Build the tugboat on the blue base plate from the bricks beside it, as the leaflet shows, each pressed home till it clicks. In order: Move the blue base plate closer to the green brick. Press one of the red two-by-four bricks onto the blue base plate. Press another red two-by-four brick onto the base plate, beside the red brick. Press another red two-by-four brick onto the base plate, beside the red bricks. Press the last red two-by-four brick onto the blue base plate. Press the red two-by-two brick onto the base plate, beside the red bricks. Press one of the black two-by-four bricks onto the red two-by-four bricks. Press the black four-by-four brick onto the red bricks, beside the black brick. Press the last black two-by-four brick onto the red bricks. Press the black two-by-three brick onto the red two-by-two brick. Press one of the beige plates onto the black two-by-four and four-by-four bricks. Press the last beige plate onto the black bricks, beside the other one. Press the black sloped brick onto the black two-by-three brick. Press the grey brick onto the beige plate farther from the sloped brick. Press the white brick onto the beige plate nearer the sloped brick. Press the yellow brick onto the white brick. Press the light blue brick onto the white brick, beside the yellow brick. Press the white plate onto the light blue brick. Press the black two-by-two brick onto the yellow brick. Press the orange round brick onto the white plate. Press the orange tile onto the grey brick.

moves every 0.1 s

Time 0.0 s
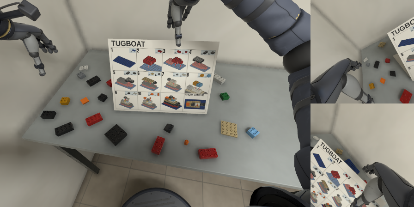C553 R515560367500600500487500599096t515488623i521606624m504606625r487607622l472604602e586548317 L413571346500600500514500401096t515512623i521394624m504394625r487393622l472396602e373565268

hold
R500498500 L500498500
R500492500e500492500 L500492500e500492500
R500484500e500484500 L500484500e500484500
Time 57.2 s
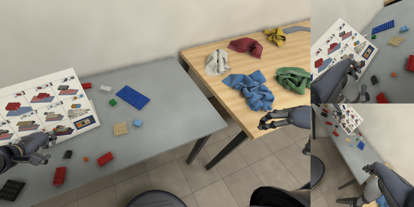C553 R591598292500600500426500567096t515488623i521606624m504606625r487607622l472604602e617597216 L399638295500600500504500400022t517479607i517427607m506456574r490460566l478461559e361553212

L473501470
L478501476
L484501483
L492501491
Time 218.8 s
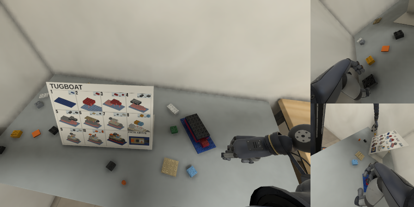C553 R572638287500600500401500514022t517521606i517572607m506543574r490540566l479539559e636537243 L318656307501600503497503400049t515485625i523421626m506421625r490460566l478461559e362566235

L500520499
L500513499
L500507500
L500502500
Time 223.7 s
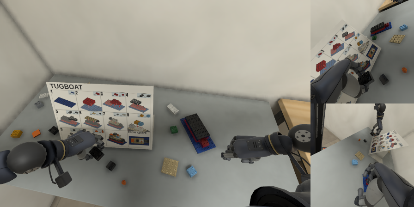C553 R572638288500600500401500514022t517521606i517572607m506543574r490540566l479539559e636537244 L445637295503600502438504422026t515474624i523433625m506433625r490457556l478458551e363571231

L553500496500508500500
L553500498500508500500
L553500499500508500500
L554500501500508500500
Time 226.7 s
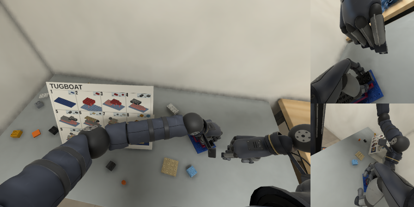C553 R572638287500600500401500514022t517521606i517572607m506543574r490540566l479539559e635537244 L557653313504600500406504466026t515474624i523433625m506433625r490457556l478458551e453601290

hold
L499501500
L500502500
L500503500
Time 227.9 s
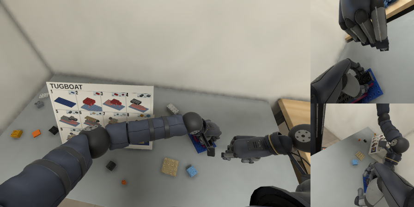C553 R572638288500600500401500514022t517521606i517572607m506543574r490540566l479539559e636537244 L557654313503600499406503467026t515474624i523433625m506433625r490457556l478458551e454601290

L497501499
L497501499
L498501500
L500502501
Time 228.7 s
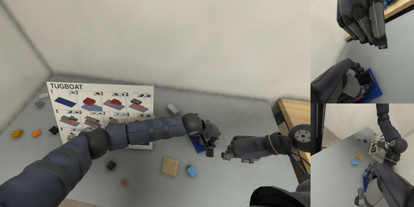C553 R572638288500600501401500514022t517521606i517572607m506543574r490540566l479539559e636537244 L556655314504600499406503467026t515474624i523434625m506434625r490457556l478458551e454602290

hold
hold
hold
L499505500t502484496i499507498m500506498
L499499500t500499500i500499500m500500501
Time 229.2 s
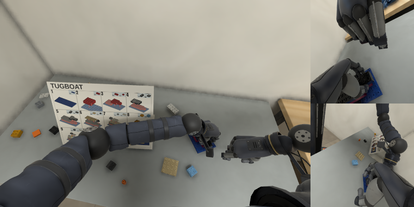C553 R572638288500600501401500514022t517521606i517572607m506543574r490540566l479539559e636537244 L556655314504600500406503467026t515475624i523434625m506434625r490457556l478458551e454602290

L499499501t500502500i500499500m500499500
Lt500503500i500498500m500498500
Lt500503500i500497500m500497500
L500498500t500507500i500492500m500492500r500501502l500501501
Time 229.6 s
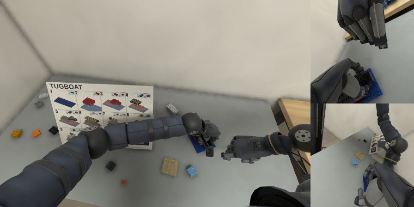C553 R572637288500600500401500514022t517521606i517572607m506543574r490540566l479539559e635537244 L556655313503600499406503467032t515478624i523431625m506431625r490457556l478458551e453602290

L501494500t500506500r500504504l501503503
L500489499t500503500r500501505l500501504
L497485497r500501503l500501503
L493484496500499500500r500499505l501500506
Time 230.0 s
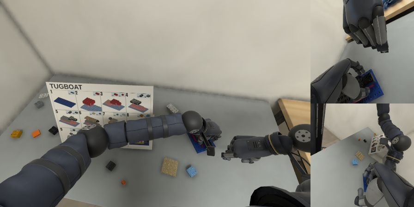C553 R572638287500600500401500514022t517521606i517572607m506543574r490540566l479539559e635537243 L555651313503600499406503467044t515483625i523424625m506424625r490459560l478460554e452601291

L491486495
L491489495500499500500e490496504
L494494497r500500502
hold
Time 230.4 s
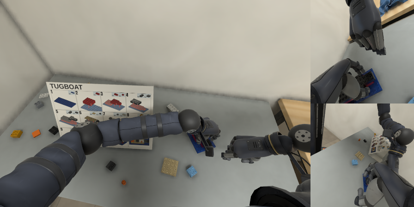C553 R572638287500600500401500514022t517521606i517572607m506543574r490540566l479539559e636537244 L552646311503600500406503465044t515483625i523424625m506424625r490459564l479460559e448599292

Lr500501501
Lr500501501
hold
Lt500503500i499496501m500505498
Lt500512501i497486502m499520487
Lt500522501i495480501m499528471
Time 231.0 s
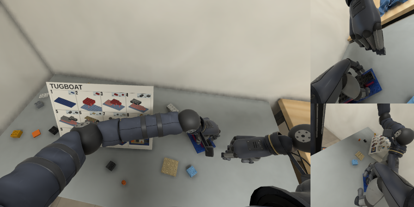C553 R572638287500600500401500514022t517521606i517572607m506543574r490540566l479539559e635537244 L552646311503600499406503465046t515486625i522419627m506431622r490460566l479460559e448599292

Lt501522499i495476497m500526456
Lt501518497i495483496m501512466
Lm501504480
Li498497499m501501492
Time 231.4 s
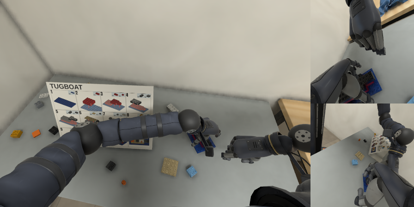C553 R572638287500600500401500514022t517521606i517572607m506543574r490540566l479539559e635537244 L552646311503600499406503465069t516510624i516395624m506456578r490460566l479460559e448599292

hold
Lm500500498
Lt500496501i500504501
L495501497t500485501i500516500
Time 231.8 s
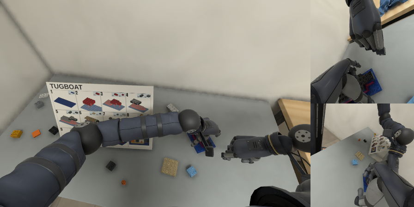C553 R572638287500600500401500514022t517521606i517572607m506543574r490540566l479539559e635537244 L552646311503600499406503465068t515510623i516397624m506456574r490460566l479460559e448599292

L488502493500499500500t500484499i500518496
L481503490500498501500t499486496i499515492
L477503487500498501500t499490489i500514484
L473503484500497501500t501489484i501511487
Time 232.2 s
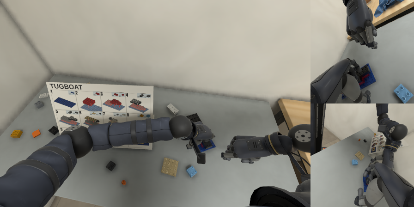C553 R572638287500600500401500514022t517521606i517572607m506543574r490540566l479539559e635537244 L543647306503600500407502462037t515490617i515421612m506456574r490460566l479460559e441602290

L470504482500496501500t501490487i501509492
L468505481500496501500t501492492i501502498
L467505481500497501500t500497497i500502500
L468506482500497501500t500497499
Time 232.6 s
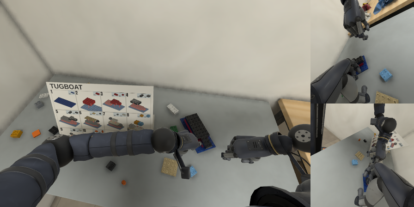C553 R572638287500600500401500514022t517521606i517572607m506543574r490540566l479539559e635537244 L529649298502600500410502457026t516482606i516426608m506456574r490460566l479460559e427606285

L470507483500496501500t500497499i500504499e472504487
L473508484500497501500t500498500i500501500
L477510486499498501500t500497500i500504499m500500499r500500499l500500499
L482513489499498501500t500500501i500499500m500500501r500500501l500501500
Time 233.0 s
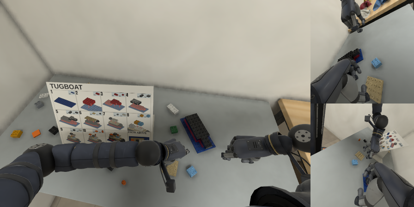C553 R572638288500600500401500514022t517521606i517572607m506543574r490540566l479539559e636537244 L518653291501600500412501453021t516479606i517429607m506456574r490460566l479460559e416608279

L487514492500498501500m500500501r500500501
L492515495m500500501r500500501
L496515498
L498512500t500500499
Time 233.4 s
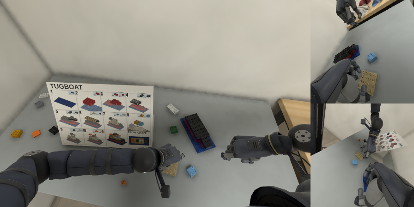C553 R572638287500600500401500514022t517521606i517572607m506543574r490540566l479539559e635537244 L514660289500600500412500452023t516479607i517427607m506456575r490460567l479461559e412610274

L499509500
L500505500
L500502500500499500500
hold
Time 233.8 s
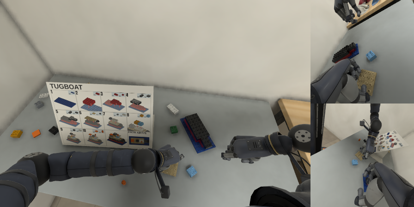C553 R572638287500600500401500514022t517521606i517572607m506543574r490540566l479539559e635537244 L514662289500600500413500451022t516479606i517427607m506456575r490460567l479461559e412611273

hold
L501502499
L501505498
L501506499
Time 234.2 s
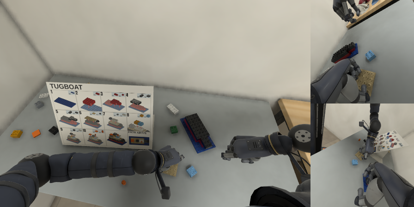C553 R572638287500600500401500514022t517521606i517572607m506543574r490540566l479539559e635537244 L515663289500600500413500451022t516479606i517427607m506456575r490460567l479461559e413612273

L500506500
L500505500
L500504500
hold
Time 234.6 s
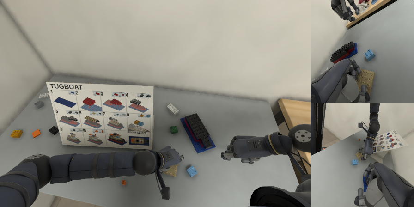C553 R572638288500600500401500514022t517521606i517572607m506543574r490540566l479539559e636537244 L515665289500600500413500451022t516479606i517428607m506456575r490460567l479461559e413612272

L499502500500501500500i500499501
hold
Lt500500501
Lt501496501i500503502
Lt501495500i500504501
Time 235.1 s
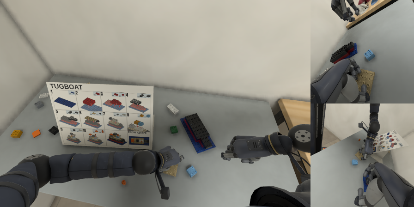C553 R572638288500600500401500514022t517521606i517572607m506543574r490540566l479539559e635537244 L515665289501600500412501452021t516479606i517428607m506456575r490460567l479461559e413612272

hold
Lt500497500i500505500
Lt500502500i501505500
Li501505500
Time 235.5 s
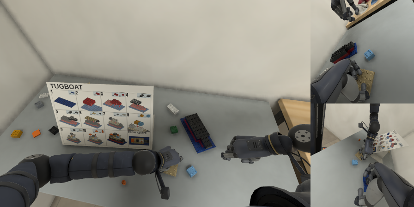C553 R572638288500600500401500514022t517521606i517572607m506543574r490540566l479539559e636537244 L515665289500600500412500452016t517476606i517434608m506456575r490460567l479461559e413612272

Lt500499500i500502499r500500499
Lt500493498i500505497m500500497r500500497l500499498
Lt501488497i502508496l501500497
Lt501488496i502511495m500500497r500500497
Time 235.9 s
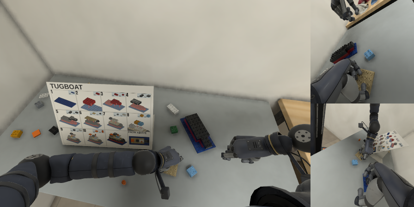C553 R572638288500600500401500514022t517521606i517572607m506543574r490540566l479539559e636537244 L515665289500600500412500452015t517475606i518433608m506456572r490460564l479461557e413612272

Lt501488496i502513494m500500497r500500497l501499497
Lm500500497r500500497l501500497
Lm500500497r500500497
Lm500500497r500500497l500500498
hold
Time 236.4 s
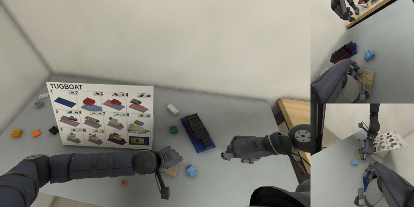C553 R572638288500600500401500514022t517521606i517572607m506543574r490540566l479539559e636537244 L515665289500600500412500452015t517475607i517433608m506456568r491460560l479461553e413612272

Lm500500497r500499497l500499498
hold
L500500500m500500497l500499499
L500494500r499499499
L501485501500499500500t501490496i502512495m500499498l500499499
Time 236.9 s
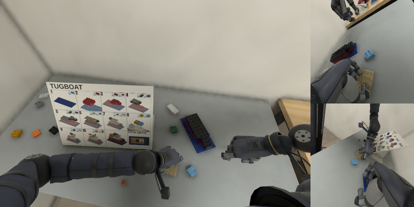C553 R572638287500600500401500514022t517521606i517572607m506543574r490540566l479539559e635537244 L515664289500600500412500452015t517475607i517433608m506456564r490459557l479459552e413612272

L505477508500496500500t500494497i501508497r499499499l500499499e505495510
L510473516500493500500m500499499r500499499e512494515
L517476528500490500500
L523480538500488500500r500498499
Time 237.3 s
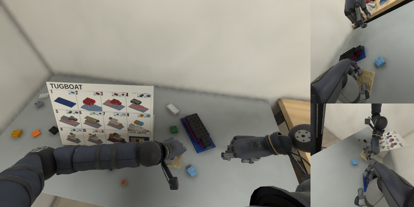C553 R572638288500600500401500514022t517521606i517572607m506543574r490540566l479539559e636537244 L519653296500600500418500443016t517475607i517433608m506455563r490458556l478458551e418610278

L526485543500486500500
L527488545500485499500
L527489544500485499500t500492497i502509496
L526490544500485500500t500491496i502511495e539489516
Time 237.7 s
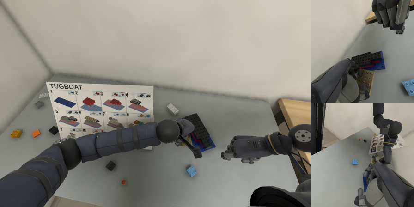C553 R572638287500600500401500514022t517521606i517572607m506543574r490540566l479539559e635537244 L531647316501600499432500427016t517475607i517433609m506455563r490457556l478458551e435608284

L526491543500486500500t500490496i502512495e535477523
L525492541501487500500t500489495i502513494e532467526
L522496536501489500500t501488495e529467523
L518501531501491499500e526478513
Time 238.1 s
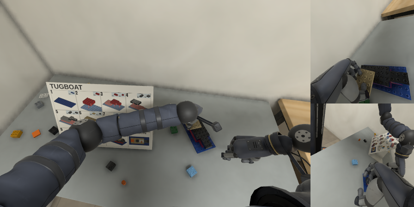C553 R572638287500600500401500514022t517521606i517572607m506543574r490540566l479539559e635537243 L542644333500600499448499415016t517475607i517433609m506455563r490457556l478458551e449596294

L513508523501493499500e522492502
L508514514501494500500e517499497
L503515507e510503496
L501512502
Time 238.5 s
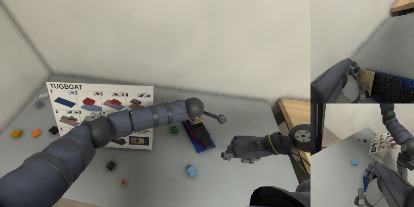C553 R572638287500600500401500514022t517521606i517572607m506543574r490540566l479539559e635537244 L546649341501600499455500411016t517475607i517433609m506455563r490457556l478458551e457594295

L500507500500500499500
hold
L499500500
hold
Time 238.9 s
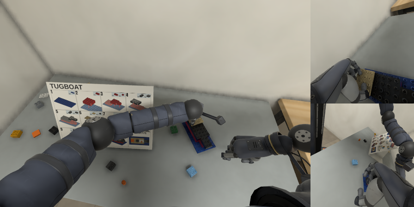C553 R572638287500600500401500514022t517521606i517572607m506543574r490540566l479539559e635537244 L546651341501600499455500411016t517475607i517433609m506455563r490457556l478458551e458595294

hold
L500501500500501500500
L500503500499502500500
L500504500499502500500
L500504500
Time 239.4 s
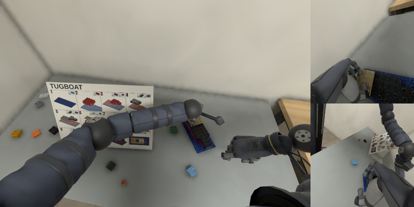C553 R572638287500600500401500514022t517521606i517572607m506543574r490540566l479539559e635537244 L546652341501600498453499412016t517475607i517433609m506455563r490457556l478458551e458595294

L500502499
L501501498
L501501500
L501501501
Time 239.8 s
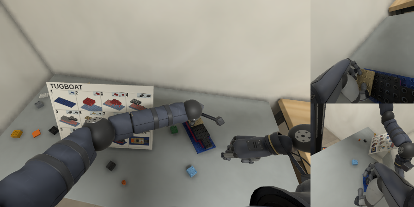C553 R572638288500600500401500514022t517521606i517572607m506543574r490540566l479539559e636537244 L547653341501600499453499412016t517475607i517433609m506455563r490457556l478458551e458595294

L499502502
L498502502
L497502502
L496502501
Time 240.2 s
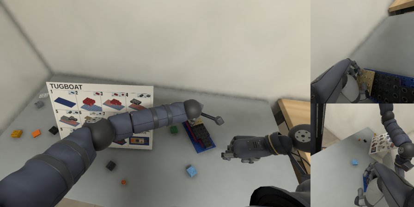C553 R572638288500600500401500514022t517521606i517572607m506543574r490540566l479539559e635537244 L546653341502600499453500412016t518475607i517433609m506455563r490457556l478458551e458595294

L497502499
L498502498
L500502498500500500500
L501502498
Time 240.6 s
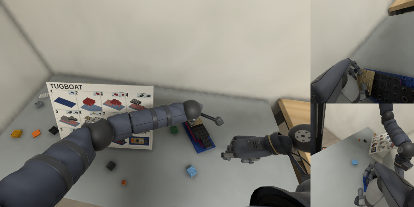C553 R572638288500600500401500514022t517521606i517572607m506543574r490540566l479539559e636537244 L546653341502600499453500412016t518475607i517433609m506455563r490457556l478458551e457596294

L501502499
L500503501
L500508501
L500513501
L499518501499500501500
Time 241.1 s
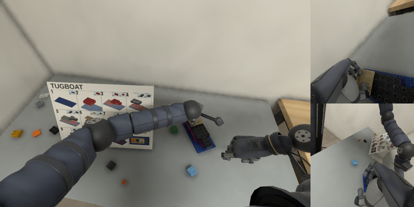C553 R572638288501600501401500514022t517521606i517572607m506543574r490540566l479539559e636537244 L547653342502600499453501412016t518475606i517433608m506455563r490457556l478458551e458596294

L499524501498500501500
L499528501
L499530501498499502500
L499530501
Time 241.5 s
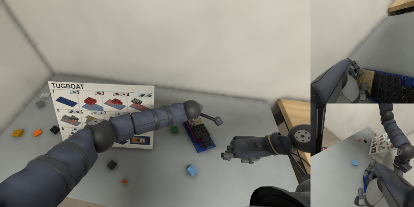C552 R572638288501600501401501514022t517521606i517572607m506543574r490540566l479539559e637537246 L548654343503600498453500412016t518475606i517433607m506455563r490457556l478458551e460596295

hold
hold
L499515500t500494499i501507498
L499502500501500501500t500499500i500500501e494499502
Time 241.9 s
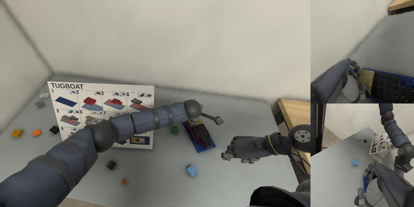C553 R572638288501600501401500514022t517521606i517572607m506543574r490540566l479539559e636537245 L547654342502600498453499412016t518475606i517433607m506455563r490457556l478458551e459596294

L499499500t500502500i500499500
L499499500t500504500i500497500
Lt500505501i500496500
L499498499t500503500
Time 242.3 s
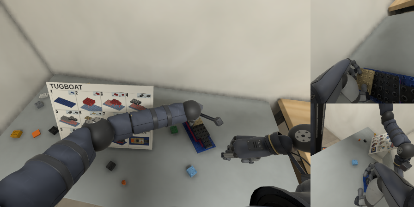C553 R572638288500600501401500514022t517521606i517572607m506543574r490540566l479539559e636537244 L546653341502600499453500412022t518479606i517430607m506455563r490457556l478458551e458596294

L500492500500499500500
R500501501 L500484501i499499499m500500502r500501501l500501501
L501474500t499500500i499499500m500501506r500501502
L500466500500499500500i499498500m500502507r500502506l500501504e497485510
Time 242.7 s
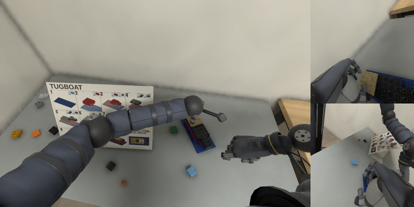C553 R572638288500600500401500514022t517521606i517572607m506543574r490540566l479539559e635537244 L546645341502600499454500411022t517479606i517428607m506456567r490458557l478459552e456594295

R500500499 L500458499500498500500m500501507r500501504l500501503e497474516
L500452500500497500500i500499500m500500506r500502507l501501506e497467518
L500449500500497501500e499462517
L500448500500497501500r500501504l501501504e500457516
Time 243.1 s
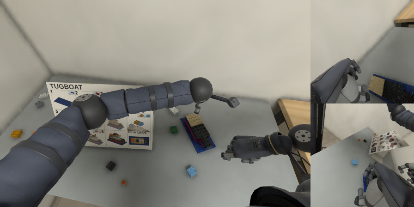C553 R572638287500600500401500514022t517521606i517572607m506543574r490540566l479539559e635537243 L546623341502600500458500409023t517479606i517427607m506456574r490460565l479461558e455580302

L499448499500497500500r500500502l500500502e499453515
L496449498499497500500e496453512
L490450497499497500500l500500501e491453509
L484451496500496500500e487452507
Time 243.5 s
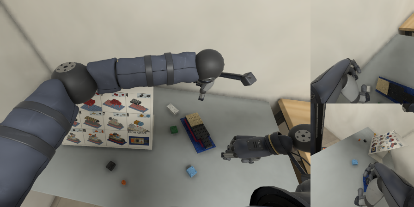C553 R572637287500600500401500514022t517521606i517572607m506543574r490540566l479539559e635537243 L543600340502600499463500407023t517479606i517427607m506456574r490460566l479461559e453559308

Re500500500 L476455495500496501500e479453504
L469460493499497501500e472465501
L462467491499496500500e465483500
L456477490500496500500
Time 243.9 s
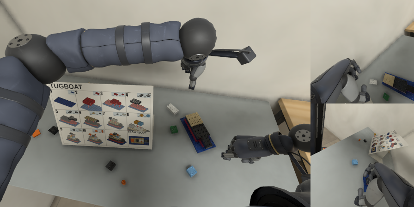C553 R572637288500600500401500514022t517521606i517572607m506543574r490540566l479539559e635537244 L529584336502600500468500405023t517479606i517427607m506456574r490460566l479461560e441544309

L452484490500496501500
L450491489499496501500
L449495488499496500500
L448499488500496500500
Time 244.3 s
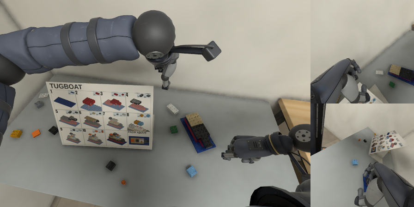C553 R572637287500600500401500514022t517521606i517572607m506543574r490540566l479539559e635537243 L507579331502600500474501403023t517479606i517427607m506456574r490460566l479461560e421543306

L448501488500496501500e452501484
L448501488499496501500
L449501488499496501500
L449501488499496501500
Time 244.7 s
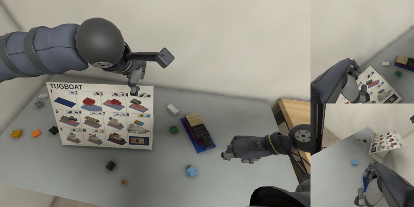C553 R572638287500600500401500514022t517521606i517572607m506543574r490540566l479539559e635537244 L484580326501600500480500402023t517479606i517427607m506456574r490460566l479461560e401544297

L449501488499496500500
L449501488500496500500e456502464
L449500488500496501500
L449500488500496501500
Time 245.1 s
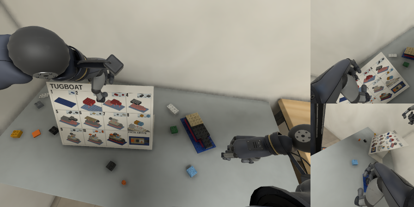C553 R572638287500600500401500514022t517521606i517572607m506543574r490540566l479539559e636537244 L461580321501600501487501401023t517479606i517427607m506456574r490460566l479461560e381546282

L449500488499496501500
L450500488499496500500
L450500488500496500500
L449500488500497501500
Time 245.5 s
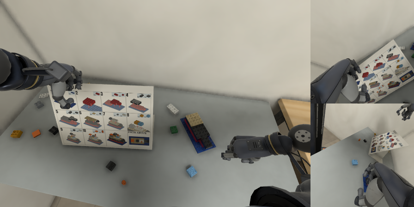C553 R572638287500600500401500514022t517521606i517572607m506543574r490540566l479539559e636537244 L439580315501600500492500400023t517479606i517427607m506456574r490460566l479461560e366549258

L449500488500497501500
L449500488500496500500
L450500488500496500500
L450499488500497500500
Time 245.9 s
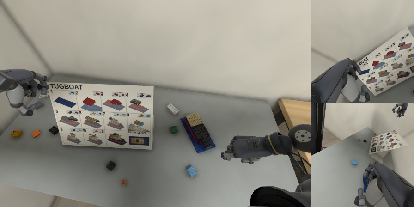C553 R572638288500600500401500514022t517521606i517572607m506543574r490540566l479539559e636537244 L416580310500600501498501400023t517479606i517427607m506456574r490460566l479461560e360549232

L450500488499497500500
L450500488500497501500
L454500489500497501500e504499461
L460500490e505502470
